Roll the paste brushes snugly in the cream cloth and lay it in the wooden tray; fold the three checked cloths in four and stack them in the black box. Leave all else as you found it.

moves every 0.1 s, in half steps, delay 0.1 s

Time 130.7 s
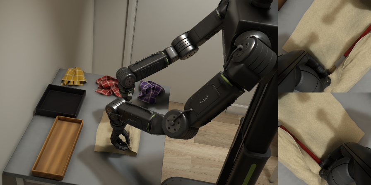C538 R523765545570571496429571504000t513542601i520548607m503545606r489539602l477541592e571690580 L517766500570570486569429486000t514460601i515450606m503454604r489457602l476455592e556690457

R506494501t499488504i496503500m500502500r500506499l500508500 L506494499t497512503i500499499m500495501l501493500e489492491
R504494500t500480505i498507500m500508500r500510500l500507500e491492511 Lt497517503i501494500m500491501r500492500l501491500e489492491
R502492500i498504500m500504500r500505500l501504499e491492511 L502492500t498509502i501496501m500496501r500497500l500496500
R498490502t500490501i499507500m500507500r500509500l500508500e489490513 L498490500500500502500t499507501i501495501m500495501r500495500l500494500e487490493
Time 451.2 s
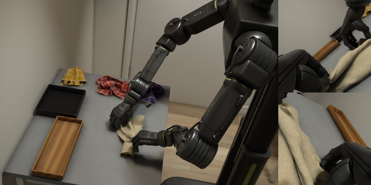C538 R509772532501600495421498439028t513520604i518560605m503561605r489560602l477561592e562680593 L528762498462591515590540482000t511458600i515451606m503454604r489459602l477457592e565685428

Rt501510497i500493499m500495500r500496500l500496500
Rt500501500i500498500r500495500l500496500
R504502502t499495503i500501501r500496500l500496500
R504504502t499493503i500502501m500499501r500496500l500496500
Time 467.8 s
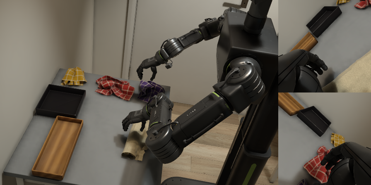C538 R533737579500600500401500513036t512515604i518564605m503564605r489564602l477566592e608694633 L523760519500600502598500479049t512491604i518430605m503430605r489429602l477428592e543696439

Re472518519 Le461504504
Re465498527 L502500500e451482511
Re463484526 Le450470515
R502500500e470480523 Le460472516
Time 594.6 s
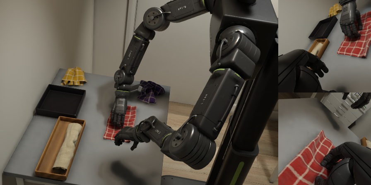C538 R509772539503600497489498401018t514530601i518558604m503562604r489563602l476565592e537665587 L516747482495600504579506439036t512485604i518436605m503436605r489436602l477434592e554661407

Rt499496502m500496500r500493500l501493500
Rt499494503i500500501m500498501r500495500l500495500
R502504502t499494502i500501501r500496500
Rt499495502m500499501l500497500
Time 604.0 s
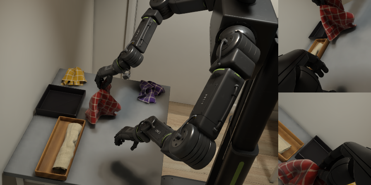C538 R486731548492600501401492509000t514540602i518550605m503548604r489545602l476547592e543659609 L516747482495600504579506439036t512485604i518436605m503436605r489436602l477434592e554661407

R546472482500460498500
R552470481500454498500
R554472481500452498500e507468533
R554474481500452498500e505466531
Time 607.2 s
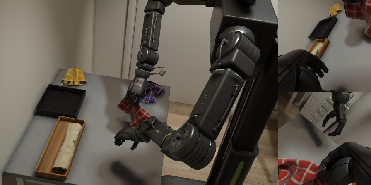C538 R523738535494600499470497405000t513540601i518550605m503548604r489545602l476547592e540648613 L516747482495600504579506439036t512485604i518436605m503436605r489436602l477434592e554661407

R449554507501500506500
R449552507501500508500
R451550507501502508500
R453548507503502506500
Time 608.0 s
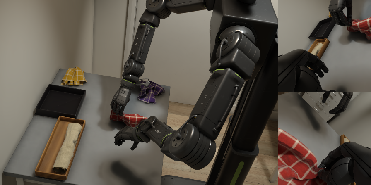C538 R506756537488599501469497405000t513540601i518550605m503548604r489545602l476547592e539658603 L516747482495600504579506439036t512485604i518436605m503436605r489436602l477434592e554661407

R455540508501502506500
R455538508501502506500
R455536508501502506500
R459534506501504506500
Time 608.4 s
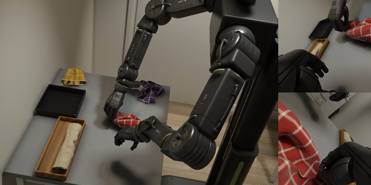C538 R499763538485599502468497405000t513540601i518550605m503548604r489545602l476547592e539662597 L516747482495600504579506439036t512485604i518436605m503436605r489436602l477434592e554661407

R471524505
hold
hold
R500500502
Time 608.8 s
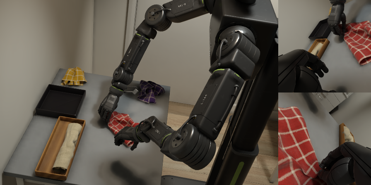C538 R493767538483598503466497406000t513540601i518550605m503548604r489545602l476547592e539666592 L516747482495600504579506439036t512485604i518436605m503436605r489436602l477434592e554661407

hold
hold
R502504500t502514493
R502510500t501508497i499491497m500498500r500501500l500501500
R502510500t500496501i500497499m500501501r500505500l500505500
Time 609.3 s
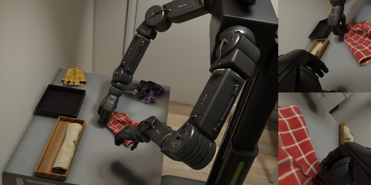C538 R493768539483598503466497406000t513540601i518550605m503548604r489545602l476547592e539666592 L516747482495600504579506439036t512485604i518436605m503436605r489436602l477434592e554661407

R502508500t499488503i500501500m500503501r500506500l500506500
R502506502t499483503i500506500m500508501r500508500l500508500
Rt499484502r500507500l501506500
Rt500492500i500504500m500504500
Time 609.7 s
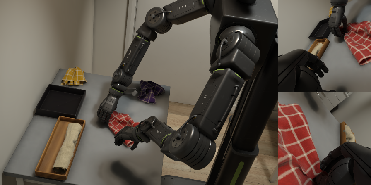C538 R493769539483598503466497406014t512527604i518553605m503554605r489553602l476555592e540668590 L516747482495600504579506439036t512485604i518436605m503436605r489436602l477434592e554661407

Rt500498500r500502500l500502500
hold
R502498500t500499500i500502500m500502500r500502500l500503500 L504498502i500499500
R502492500 L508498503500498500500i500501500
R502486500t500498500i500503500m500502500r500503500l500503500 L512500505t500499500m500501500l500501500
R504478502t500497500i500503500m500503500r500503500l500503500 L517500510500496500500t501495500
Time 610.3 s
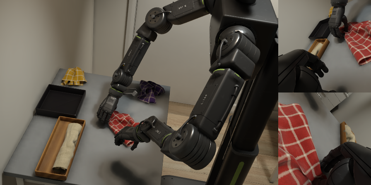C538 R493769538482598503466497406023t512522604i518557605m503557605r489558602l477559592e540668590 L516747483495600504579506440036t512485604i518436605m503436605r489436602l477434592e554661407

R504472502 L523500514500496500500t500499500
R504466502t500496500i500504500m500504500r500504500l500504500 L528500517500496500500t500497500i500501500m500501500
R504464502500502500500 L528502517500496500500t500502500
R508464503498514498500 L528502517500494500500
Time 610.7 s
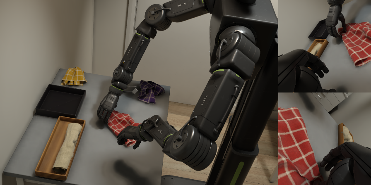C538 R493766539482598503466497406028t512519604i518560605m503560605r489560602l477562592e539665593 L518747484495600504580506441033t513483604i518437605m503437605r489436602l477435592e555663408

R516464506495528493500 L527504515500494500500
R529464511491540491500 L525502515502492500500m500499500
R543462516491544491500e547512573 L525504515502492500500
R556460522491546491500e560518580 L525504515502492500500
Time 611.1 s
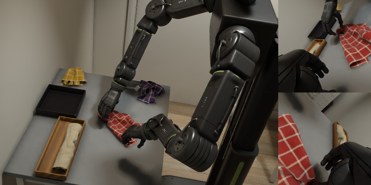C538 R495760539485599503455496411033t512517604i518563605m503562605r489563602l477565592e540663600 L523748486495600504582506444034t513484604i518438605m503438605r489436602l477435592e557665409

R566460525491548491500e571522577 L525506515500492500500
R572464525491548491500 L523506514500492500500
R574468525491548493500 L523506514500492500500
R574474521491548493500 L523506514
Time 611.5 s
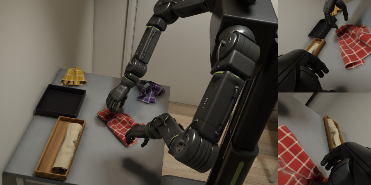C538 R504754542491600501434495425033t512517604i518563605m503562605r489563602l477565592e550666612 L526748489495600504585507448034t513484604i518438605m503437605r489436602l477435592e558668410

R572482519491548493500 L521506514502494500500
R571490515493546493500 L521506514502494500500
R567496511494546495500 L521506514502494498500
R566498507496544498500e560534508 L521506512500494498500
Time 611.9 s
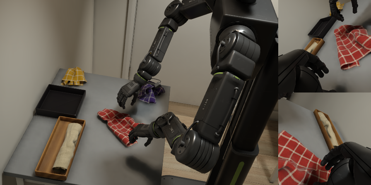C538 R516751545495600498417495445033t512517604i518563605m503562605r489563602l477565592e564672620 L530750491495600505587507451034t513484604i518438605m503437605r489436602l477435592e560670411

R566500505498544500500e556534502 L521508512500494500500
R566502505498544500500 L521508514500494500500
R566504503498544500500 L519508514
R566504501498546500500 L519508514502496500500
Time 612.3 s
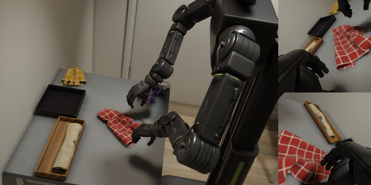C538 R525751546496600497407495464033t512517604i518563605m503562605r489563602l477565592e573677620 L532751493495600505588507453034t513484604i518438605m503437605r489436602l477435592e561673413

R566506499498546500500 L519508514502496500500
R567510497498544500500 L519508514502494500500
R563512496498542500500 L517506512
R547510497498530500500 L513504509500496498500
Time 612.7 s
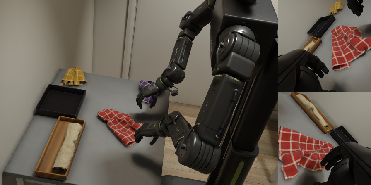C538 R536752546495600497401495491033t512517604i518563605m503562605r489563602l477565592e582683618 L535752495495600506589507456034t513484604i518438605m503437605r489436602l477435592e562676415

R528504499
Re502504496
hold
R502500500 L502500500
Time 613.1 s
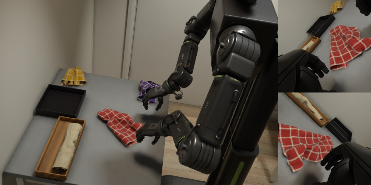C538 R542753546495600497400495504033t512517604i518563605m503562605r489563602l477565592e587686616 L537753496496600506590506457034t513484604i518438605m503437605r489436602l477435592e563677416

hold
R500502496i500499500m500499500r500499500l500499500 L502500498
R488512481 L501496490500502502500
R471522465498496498500t501501500i500498500m500498500r500498500 L498492482500506500500
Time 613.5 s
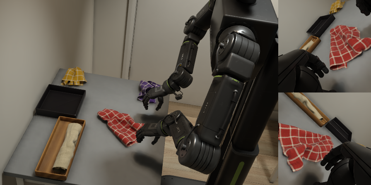C538 R542753546495600497400495504033t512517604i518563605m503562605r489563602l477565592e586686616 L537753496496600506590506457034t513484604i518438605m503437605r489436602l477435592e563677416

R462530454t501505500m500499500l500498500 L495490471500508500500
R461534452498494498500t500502500m500498500r500498500l500499500 L491488467500508500500e493466473
R464534458498494498500t500504500i500498500l500498500 L490488463500508500500e493464473
R469534465498494498500t500499500i500499500m500499500 L490488463500508500500
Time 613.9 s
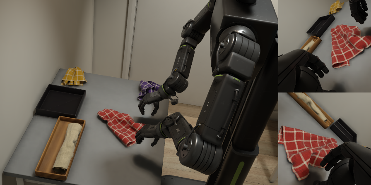C538 R538757541496600496400496503029t513519604i518561605m503561605r489561602l477563592e583689610 L536752493496600506589506455034t513484604i518438605m503437605r489436602l477435592e563674413

R477534472t500499500 L490490459500510500500
R480534476 L490490457500512500500
R486534482498498500500e485508472 L490490455500512500500
R489532487 L488490455500512500500
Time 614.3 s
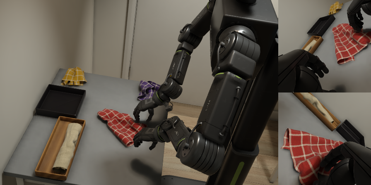C538 R532763535497600495400497500028t513519604i518560605m503559605r489560602l477562592e579691603 L534750486496600506586506450034t513484604i518438605m503437605r489436602l477435592e562668408

R495530493 L488492459500512500500
R498528498 L488492463500512500500
R502524500 L489492467500512500500
R502520500 L491490473500512500500
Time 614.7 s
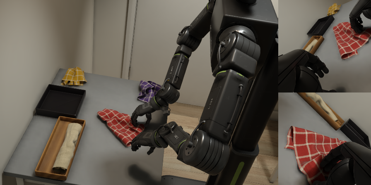C538 R531768533497600495400497499028t513519604i518560605m503559605r489560602l477562592e578692600 L532749479497600506583506444034t513484604i518438605m503437605r489436602l477435592e563662404

L494492481
R502508502
hold
hold
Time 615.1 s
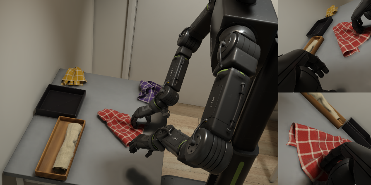C538 R531771533497600495400497499028t513519604i518560605m503559605r489560602l477562592e578693599 L530748476497600507580506440034t513484604i518438605m503437605r489436602l477435592e563658402

hold
hold
R502498500
hold
L504500504
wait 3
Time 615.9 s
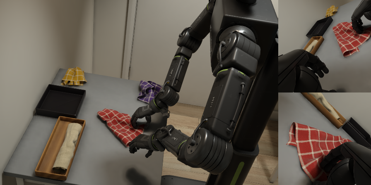C538 R531771533497600495400497499028t513519604i518560605m503559605r489560602l477562592e578693599 L530748476497600507580506440034t513484604i518438605m503437605r489436602l477435592e563658402

hold
R502500502
R502502502
R502504502
R502504500
R502504500
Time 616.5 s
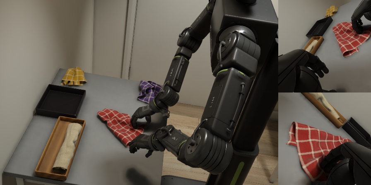C538 R531771533497600495400497499028t513519604i518560605m503559605r489560602l477562592e578693599 L530748476497600507580506440034t513484604i518438605m503437605r489436602l477435592e563658402

R502504500
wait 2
Rt500501500r500496500l500496500
Rt501509498i500496499m500498499r500494500l500494500
Rt501517496i500492498m500496499
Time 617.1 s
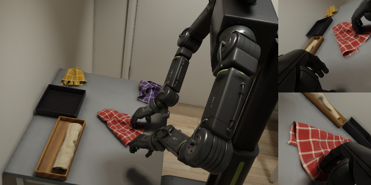C538 R531772533497600495400497499028t513519604i518560605m503559605r489559602l477561592e578693598 L530748476497600507580506440034t513484604i518438605m503437605r489436602l477435592e563658402

Rt502520494i500490498m500494499
Ri500492498r500498500l500498500
R504502500t500505499i500496500m500496500r500497500l500497500
Rt499497502i500500501m500498500r500496500l500496500
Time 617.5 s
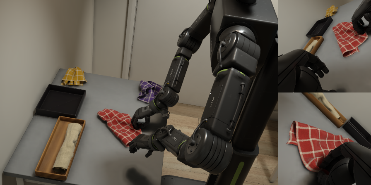C538 R530772533497600495400497499001t514538599i518550603m503554604r489554602l477556592e579693598 L530748476497600507580506440034t513484604i518438605m503437605r489436602l477435592e563658402

Rt499494503i500501501m500499501
R502504502t499494503r500497500l500497500
Rt499495502i500502501
Rt500496501r500498500l500498500
